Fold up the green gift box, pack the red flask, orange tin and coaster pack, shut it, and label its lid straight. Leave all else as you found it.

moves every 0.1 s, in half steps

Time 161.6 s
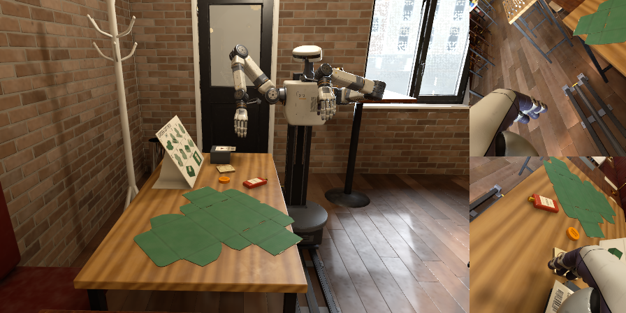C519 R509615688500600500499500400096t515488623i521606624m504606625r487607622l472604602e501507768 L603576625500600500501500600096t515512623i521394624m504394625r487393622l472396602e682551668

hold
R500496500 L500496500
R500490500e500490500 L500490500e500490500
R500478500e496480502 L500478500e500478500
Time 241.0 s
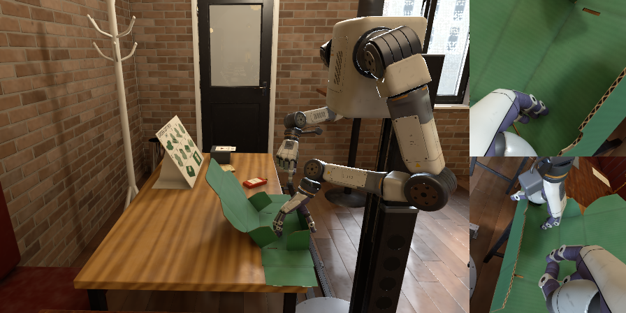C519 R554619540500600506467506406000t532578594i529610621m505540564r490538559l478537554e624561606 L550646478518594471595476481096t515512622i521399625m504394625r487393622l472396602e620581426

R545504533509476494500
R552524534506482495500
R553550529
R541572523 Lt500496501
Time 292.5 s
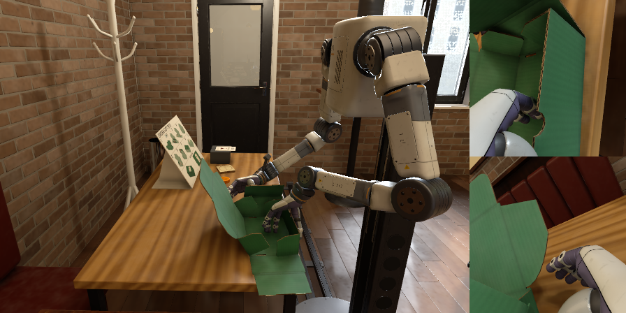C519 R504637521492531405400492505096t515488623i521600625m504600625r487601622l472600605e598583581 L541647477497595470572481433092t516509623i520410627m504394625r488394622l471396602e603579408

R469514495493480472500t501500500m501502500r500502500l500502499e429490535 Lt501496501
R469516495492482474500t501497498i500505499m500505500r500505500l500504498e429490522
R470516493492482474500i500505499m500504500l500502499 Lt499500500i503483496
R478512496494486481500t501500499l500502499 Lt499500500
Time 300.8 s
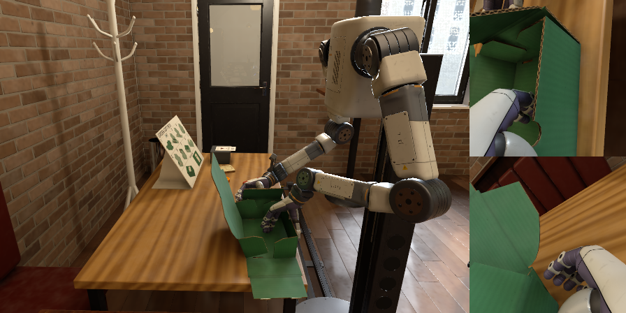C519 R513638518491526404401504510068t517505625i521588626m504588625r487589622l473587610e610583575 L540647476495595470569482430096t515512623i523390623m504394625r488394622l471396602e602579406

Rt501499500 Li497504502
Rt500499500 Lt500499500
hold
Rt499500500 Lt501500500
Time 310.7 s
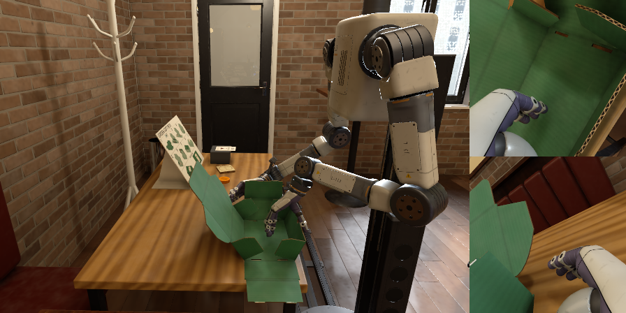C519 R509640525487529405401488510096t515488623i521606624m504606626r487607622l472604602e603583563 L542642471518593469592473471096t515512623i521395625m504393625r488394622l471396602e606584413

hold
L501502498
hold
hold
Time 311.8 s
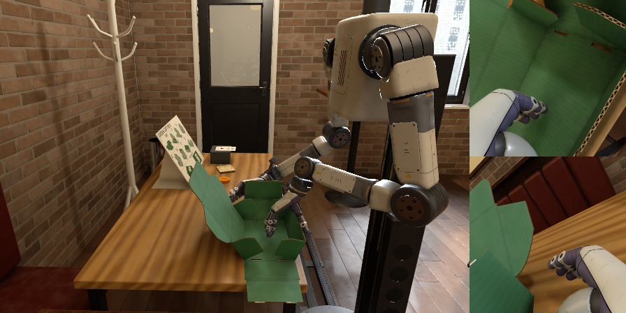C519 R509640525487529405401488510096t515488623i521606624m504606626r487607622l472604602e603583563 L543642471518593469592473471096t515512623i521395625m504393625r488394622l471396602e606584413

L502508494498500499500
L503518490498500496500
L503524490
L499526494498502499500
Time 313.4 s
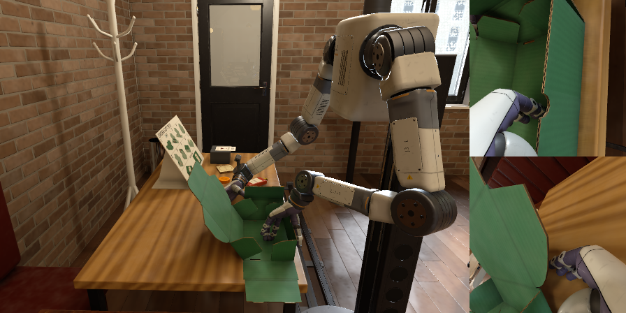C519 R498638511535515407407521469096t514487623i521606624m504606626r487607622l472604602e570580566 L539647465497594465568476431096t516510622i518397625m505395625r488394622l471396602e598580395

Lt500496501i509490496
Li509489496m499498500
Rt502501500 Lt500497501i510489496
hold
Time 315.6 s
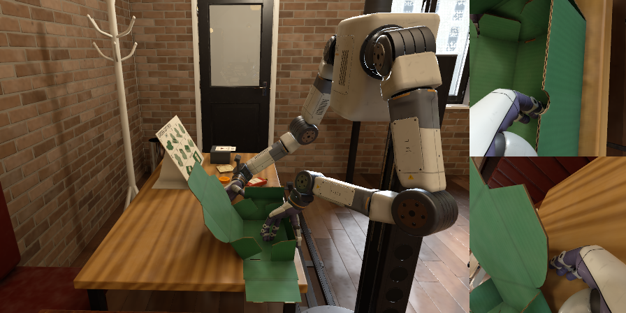C519 R498638511535515407407521469096t515491623i521606624m504606626r487607622l472604602e569580566 L539647464498594466568476431096t516507624i521395624m504394625r488394622l471396602e598580395

Rt501502500
Lt499500500
Rt501502501
hold
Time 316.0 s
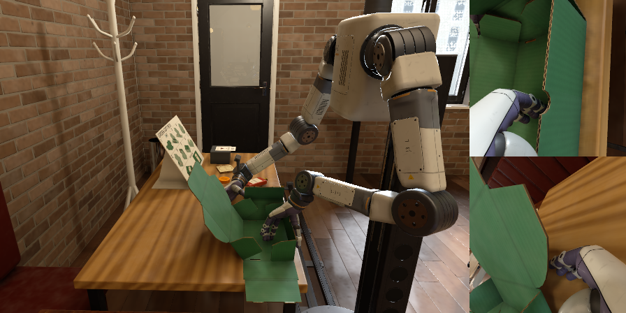C519 R498638511535515407407521469096t516491623i521606624m504606626r487607622l472604602e569580566 L539647464498594466568477431096t516508624i521394624m504394625r488394622l471396602e598580395

hold
hold
Rt500501500
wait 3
Li510490495
Li510491495
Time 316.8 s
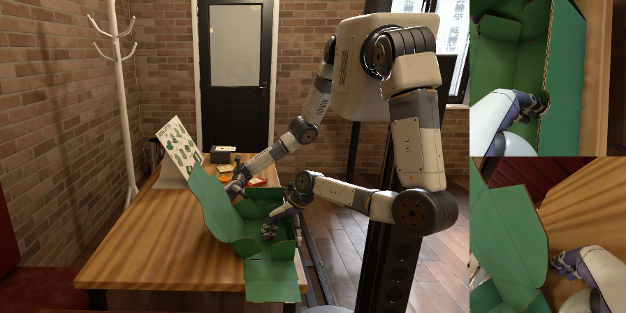C519 R498638511535515407407521469096t516492623i521606624m504606626r487607622l472604602e569580566 L539647464498594466568477431096t516507624i522393623m504394625r488394622l471396602e598580395

Li509494497
Li508499500
R500502500t500502500i500498501m500498500r500498500l500498501 L504524495490502490500i507500500
R507502498500498500500 L502530494490506490500i506505502
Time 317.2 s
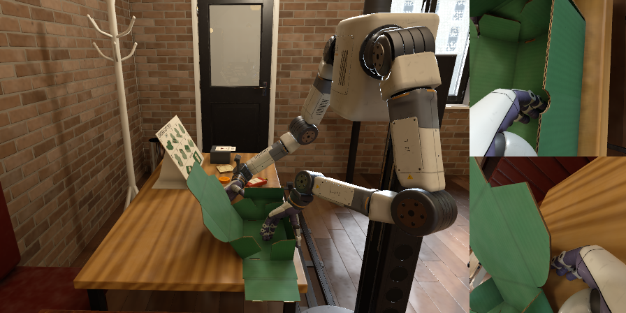C519 R498638511535515407407521469096t516493624i521606624m504606626r487606622l472604603e569580566 L538647465498594466568477431096t516508624i523390622m504394625r488394622l471396602e598580395

R514502498t500504501i500495501m500496499r500496500l500497502 L502534494490508490500i505508503
R516502499501498498500m500497500 L503534492t499500500i505510504
R516500499501498498500t499502502i500496500m500495500r500496500e518500516 Li505511504
R514502498r500497500l500498501 Li505513504
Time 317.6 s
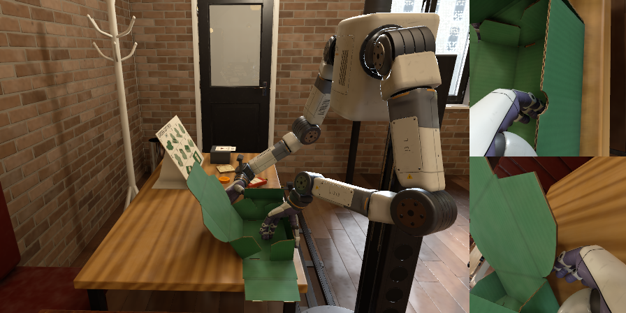C519 R502638511536516408408521467089t515496625i521600625m504601625r487602622l472601604e572581568 L538647466495595468566479428096t515508623i521394624m504394625r488394622l471396602e597580394

R515502496500498503500t500502500i500496500m500495500r500496500l500497502 Li505514504
R517500497500498507500t500506501i500497501m501500500r500496500l500497502 Li505514504
R521500498499500514500t501514501i499493501m500498500r500495500l500496502
R523500499497500518500t501525500i499487502m500495500r500496500 Lt501500500
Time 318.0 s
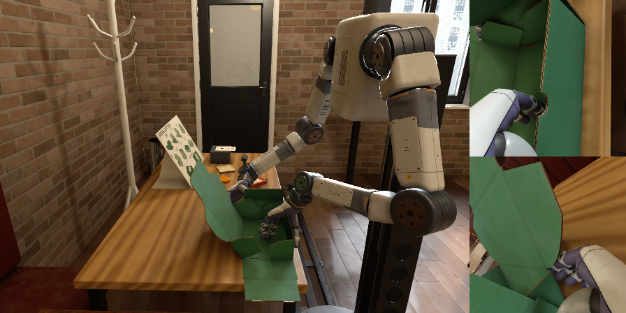C519 R506638510536518408407516466081t515502626i521597626m504598625r487597622l472597606e577581569 L537647466495595469566479428096t515508623i521397625m504394625r488394622l471396602e597580394

R523502499497500518500t501532497i499482501m500492500l500498501
R520500500497500518500t501525497
R521502498499500519500t502524492i500478496m500483498r500491500l501492502
R521500498499500519500t501509496i500484497m500485499r500482500l501483502
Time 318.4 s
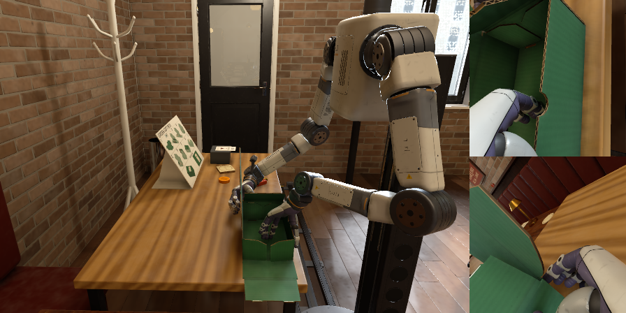C519 R511638510534521408406502466036t516533623i520580626m504587625r487592622l472593608e582582569 L537647466495595468566479428096t516508623i521397625m504394625r488394622l471396602e597580394

R518500499498498516500t500502498m500486499r500479500l500480501
R514500498t499493502i501489499m500494500
Rt499491502i501491499m500496500
Rt499490502i501494499m500499500r500498499 Li503510502
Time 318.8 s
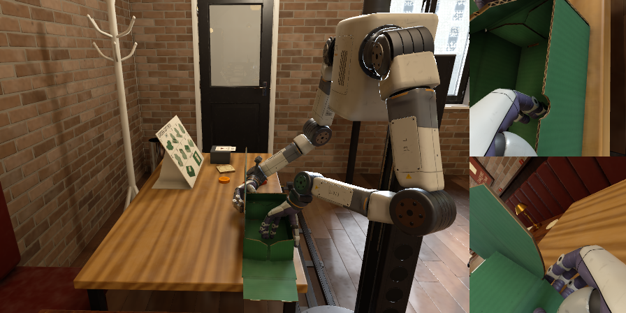C519 R513638511532523408406495466031t516531622i520578625m504577625r487574622l472574609e584583568 L538647467495595469565479427096t516508623i523399626m504394625r488394622l471396602e597580394

R506500492t499486502i501498500m500500501r500503499l500506500 Li503509502
R505498486t500477502i501511500m501513501r501515499l500517500
R505498484t500481501i501512500m501515500r501516500l501514500 Lt499500500i503508502
Ri501511499m501514499 Li502508502
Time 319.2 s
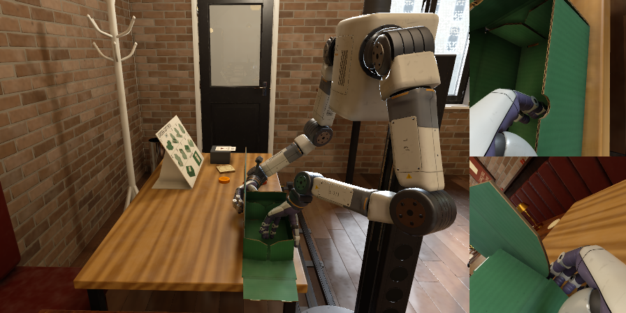C519 R514637509533523408406495465062t515510625i521587625m504587626r488587622l472588609e585583568 L538647466495595469565479427096t516508623i522398626m504394625r488394622l471396602e597580394

Rt500494500i501506500m500503500r500503500
Rm500498500 Li502509502
R496502499m500496500 L496502499500500500500
Rt501499500i500498500r500499500 Li502508502
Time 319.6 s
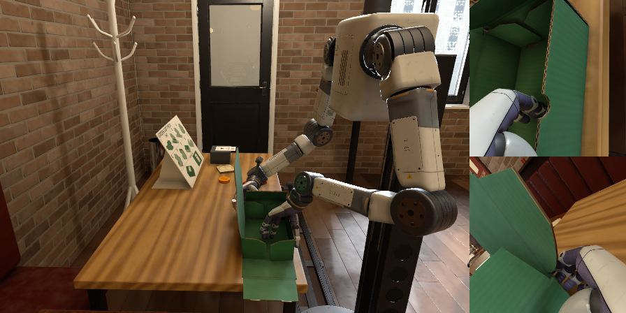C519 R514638509533522408406495465073t515503625i522594625m504590625r488590622l473588609e585583568 L538647466495595470565481427096t515508623i523401626m504394625r488394622l471396602e597579393

Ri499496500 Li501503501
Ri499495500 Li499492498
Rt501502499i499495500 Li499490497
Ri500495500 Li498489496
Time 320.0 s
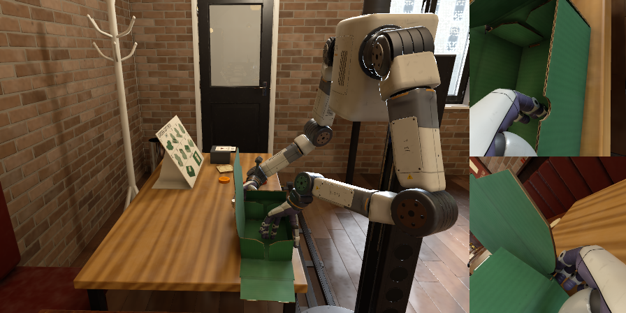C519 R514637509533522408406495465072t515503624i521591625m504589625r488589622l473588609e585583568 L538647466495595470565480427096t515508623i522401626m504394625r488394622l471396602e597580393

Ri500495500 Li498490497
Rt501503500
Ri500496500
Rt501503501i500496501 Lt501500500i500502501
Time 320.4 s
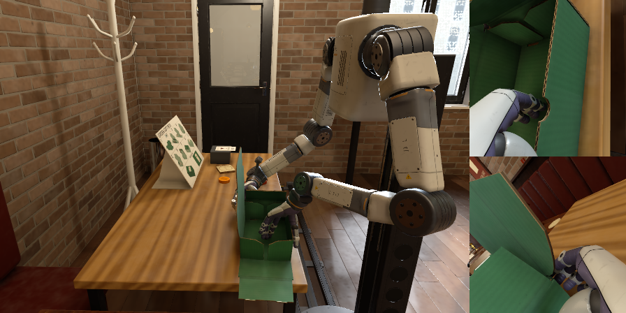C519 R514637509533522408406495465070t515504624i521589625m504589625r488589622l473588609e585583568 L537647466495595469565479427096t515508623i521391623m504394625r488394622l471396602e597580394

hold
Rt501503501
Ri499497500
Ri499498500
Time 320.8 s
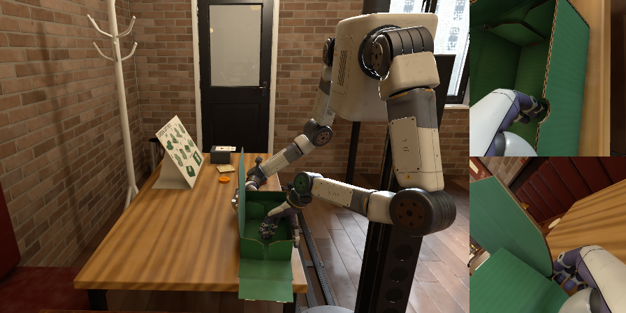C519 R514637509533522408406495465069t515504624i521587626m504589625r488589622l473588609e585583568 L537647466496595469565479427096t516508623i521393624m504394625r488394622l471396602e597580394

Rt500503500
hold
Rt500503500i500499500
hold
Lt499500500
Rt500503500
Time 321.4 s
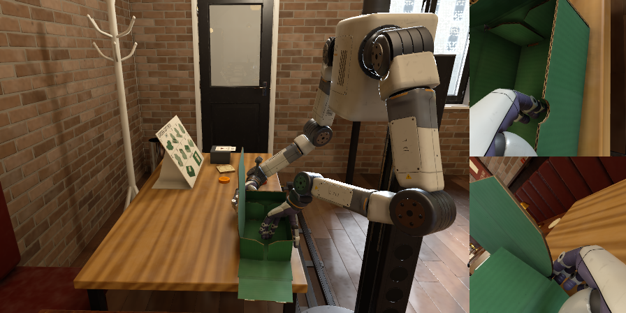C519 R514638509533522408406495465068t515505624i521588626m504589625r488589622l473588609e585583568 L537647466495595469565479427096t516508623i521394624m504394625r488394622l471396602e597580394

hold
Lt500499500
Ri500499499
Rt500502500
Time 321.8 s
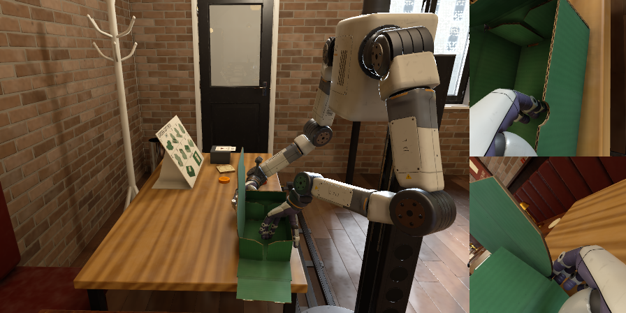C519 R514638509533522408406495465067t515506624i521588625m504589625r488589622l473588609e585583568 L537647466495595469565479427096t515508623i521394624m504394625r488394622l471396602e597580394

Rt500501500
hold
Rt500498500i500503500m500502500r500502500l500502500 L500502500
Rt500497501i500503501 L500510500
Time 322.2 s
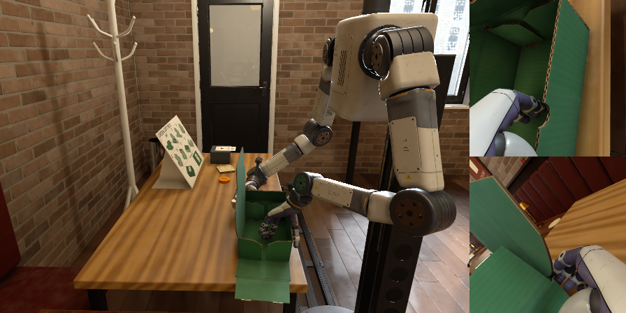C519 R514638509533522408406495465068t515506624i521588625m504589625r488589622l473589609e585583568 L537647466495595469565479427096t515508623i521394624m504394625r488394622l471396602e597580394

Ri500503501l500502500 L500520497
R504502501t501498500i500501501r500501500l500503499 L502526494i501500500
R504502501 L503532492t500499501i502499500
R506502499t501501500i500497500m500499500r500495500l500497501 Li503499500
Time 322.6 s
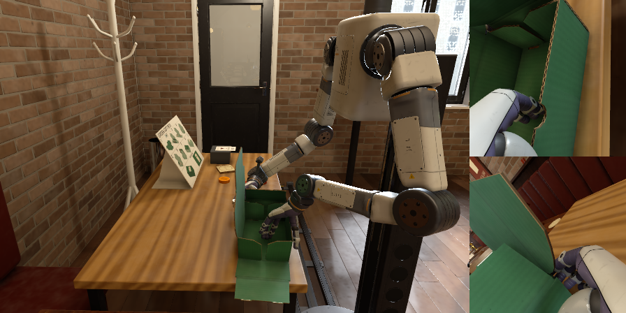C519 R515637509533522408406495465074t515503625i521593626m504591625r488591622l473592608e585583568 L538648467493596472566484426096t515508623i518395624m503394625r488394622l471396602e598579393

R504502498t500505500i500495500m500497500
R500502493i500495500 L499528492t500500499i504498500m501499501
R498500486t500505500i500495500m500497500r500497500l500497500 Li505498499
R497498483i500495500m500497500r500497500 Lm502498501
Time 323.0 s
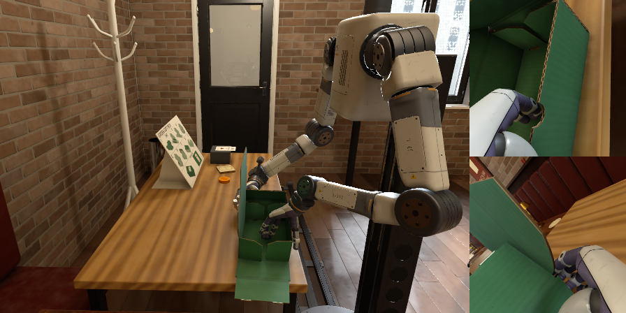C519 R515637509533523408406495465070t514504625i521591625m504589625r488586622l473587610e586583568 L537648467491596473566485426096t516508623i518397625m503395625r488394622l471396602e598579393

R499498482t501503500 Li506496499
R499500484t501502500i501498500m500499500r500499500
Rt501502500 Li507494498m502496500
Rt501501500 Li507494498m501496500
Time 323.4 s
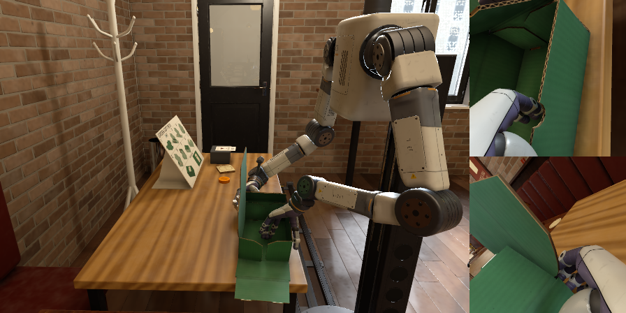C519 R515637507532523408406495466071t514503624i521590625m504589625r488585622l473586609e586583567 L537648467491596473566486426096t516508623i519396625m504395625r488394622l471396602e599579393

Ri500499501 Li508494498
Rt502500501 Lm501496501
Li508494498
Li508494498
Lm500496500
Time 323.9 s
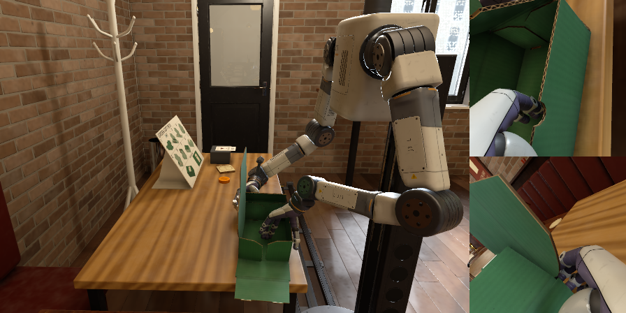C519 R515637507533523408406495465072t514503625i521591626m504589625r488585622l473586609e586583567 L537648467491596473566486426096t516508623i520395624m505394625r488394622l471396602e599579393

Rt502503500i500497500
Rt502505500i500496500m500498500 Li508494497m499495500
Rt502506500
Rt502504500
Rt501502500i500497500m500499500
Ri500498500
Rt501501500 Lm499494501
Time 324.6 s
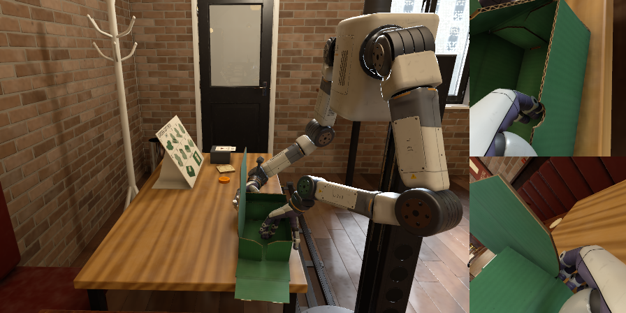C519 R515637507533523408406495465072t513503624i521591625m504589625r488585622l473586609e586583567 L537648467491596473566486426096t516508623i522393624m505395625r488394622l471396602e599579393

Li505496499m499493501
Rt502501500
Rt502500500i500498500 Li505497499
Li504498499
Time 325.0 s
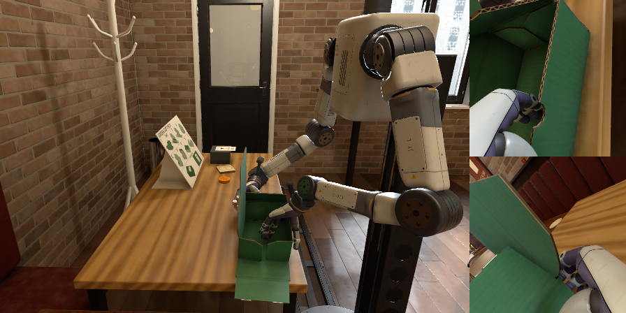C519 R515637507533523408406495466072t514502624i521591625m504589625r488585622l473586609e586583567 L537648467491596474566486426096t516508623i524391623m504395626r488394622l471396602e599579393

Ri500499500 Lm499492500
Rm500500501 Lt500502500i502501500
Li502502501m500491499
Lt500503500i502502501
Rm500499500 Li501503502
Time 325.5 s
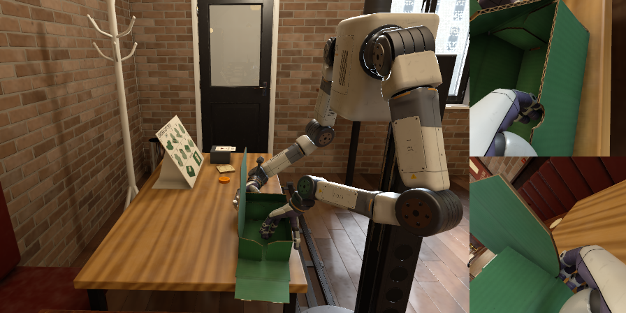C519 R515637507533523408406495465073t514502624i520591625m504589626r488585622l473586609e586583567 L538648467491596474566486426096t515511623i523390623m503395626r488394622l471396602e599579393

Lt500501500i501504502m501490499
L500528490488500489500i501505502
L498528489488504489500t500499501i500505502
L497530488488508489500t500498500i500506502m502489499
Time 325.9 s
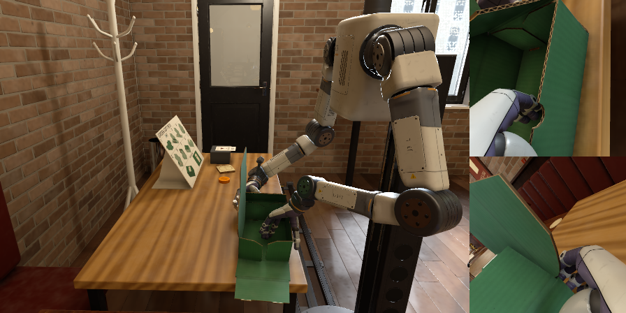C519 R515637507533523408406495465073t514502624i520591625m504589625r488585622l473586609e586583567 L537648467491596473565486425096t515512623i523391623m503395625r488394622l471396602e598579392

L495532486488512489500
L495534486488512489500t500497500i500507502
R499502492 Lt500497501m503487499
R498502489 L498534486i501508503m504486498
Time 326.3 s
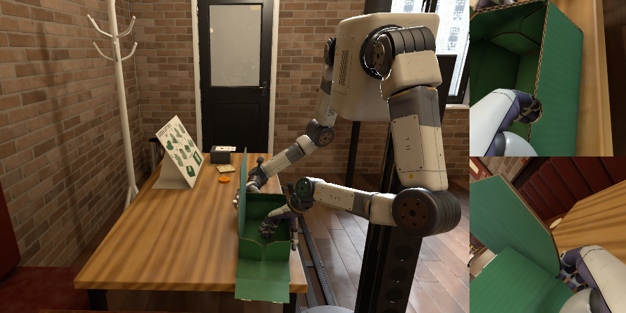C519 R515637507533523408406495465073t513502624i520591625m504589625r488585622l473586609e586583567 L537648467488596475559486420096t516509623i521392623m502396626r488394622l471396602e596578390

R497502488m501500500r500502500l500502500 Lt499497501i501508503
R496502489t502499501i501501501m500503500r500506500l500504499 Lt499498500i501508503m504487498
R494502488t502498501i501503501m500504500r500509500l500508498 Lt499499500i501509503
R493504490t502497501i500505500m500506500r500509500l500508497 Lm504489499
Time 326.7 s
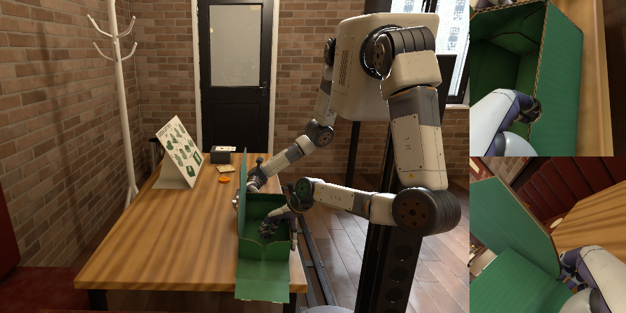C519 R514637506533522408407495465078t513499624i521593626m504592625r488591622l473591608e585583567 L536649467488596475559487420096t516507624i521393624m504392625r488394622l471396602e595578390

R493504490t503497501m500505500r500506500l500506498 Lm504491499
R493504490l500503499 L501534486i501509503
R496502489t503500500 Lt500500499m503494500
Rt504501500 Lm503496500
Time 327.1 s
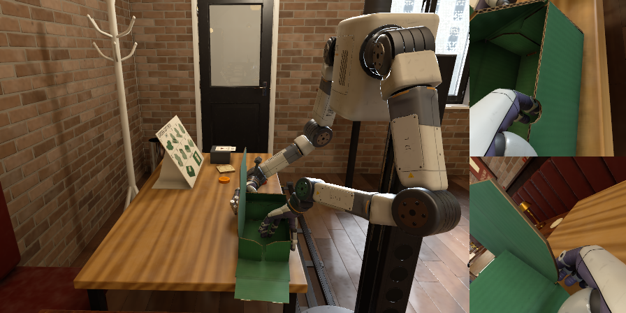C519 R513637506534522409407495464086t513495624i521596625m504596625r487596622l473596606e584583566 L536649467488596476559487420096t515508623i521394624m505387624r488394622l471396602e595578390

Rt504502500 Lt500499500m502498501
Lm501501501
Rt505503501 Lm501502501
Lm501504502
Rt505504501 Li502508503m501505503
Rt505504501 Lm501506503
Rt506504501 Lm501508502
Rt506504501 Li503507502m500509502
Rt506505501 Lm500510502
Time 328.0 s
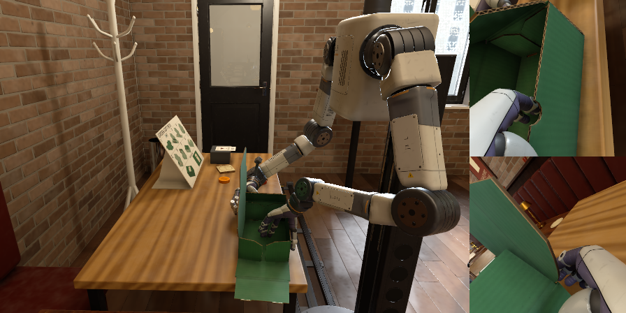C519 R513637506534523409407495464085t514496624i521596625m504596625r487596622l473596606e584583566 L536649467488596476559487420096t516508623i520395624m505387624r488394622l471396602e595578390

Lm500511502
Rt506505501 Lm500510502
Lm500509502
R497502490t506505501 Lm500509502
Rt507505501 Li504507503
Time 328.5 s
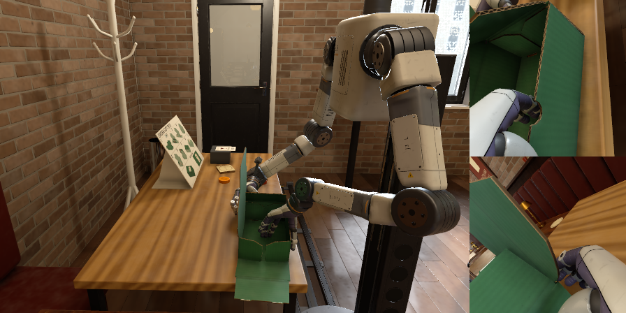C519 R513637506534523409407495464085t515496624i521596625m504596625r487596622l473596606e584583566 L536648467488596476558487420096t516508623i520395624m504393625r488394622l471396602e595578390

Rt506506501
Rt506506501
hold
Li504505501
Li505504501
hold
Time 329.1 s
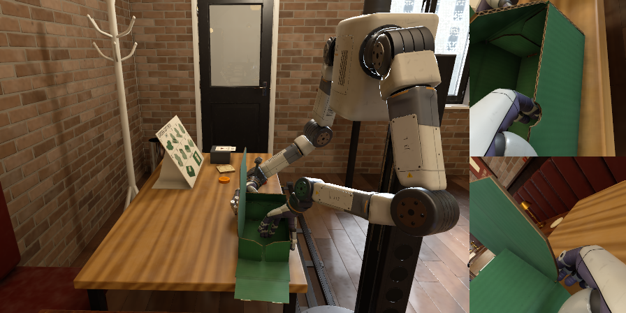C519 R513637506534523409407495464085t515497624i521596625m504596625r487596622l473596606e584583566 L536649468488596476559487420096t516508623i521397625m504395625r488394622l471396602e595578390

Rt506506502 Li505503501
hold
Li505502501m500505502
Rt506507501
Li505501501
hold
R497500490500504500500t504503501i500499500l500501500
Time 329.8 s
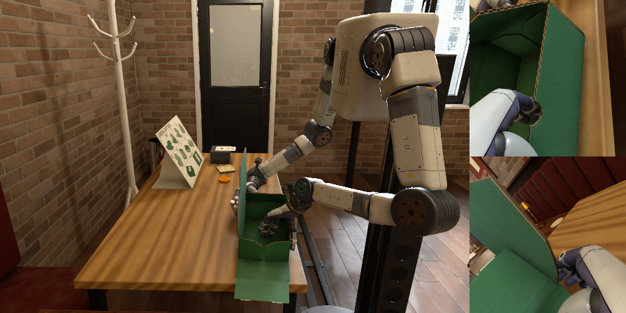C519 R513637506534523409407495464084t515497625i521596625m504596625r487596622l473596606e584583566 L536648467488596476559487420096t516507623i521396625m504394625r488394622l471396602e595578390

R501502496501516498500t503504500
R503502502501532496500t502502500 Li505501500
R505502506501540496500t501506501i500498501m500499500
R507502508501540496500t501502500i500499500m499500500r500499500l500499500 Li505500500
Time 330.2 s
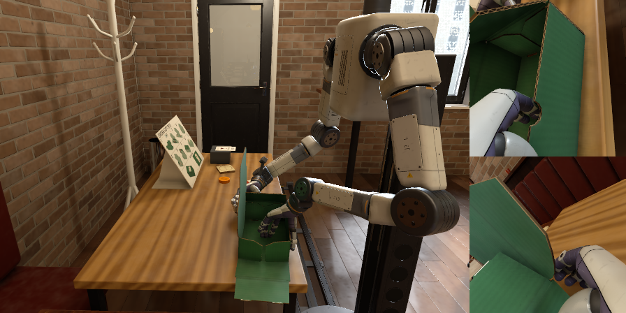C519 R513637508518523404402497480084t514497624i521595625m504596625r487596622l473597606e594584566 L536648467488596476559487420096t516507623i521396625m504394625r488394622l471396602e595578390

R506504505501540496500m500499500 Lm499505502
R506504505502542494500i500502500 Li506499500m499505503
R506504505502542494500t502502501i500501500m500499500l500498501 Lm499504503
R506504502501540496500t502504501i500498500m500497500r500498500l500499501e567496457 Li506499500
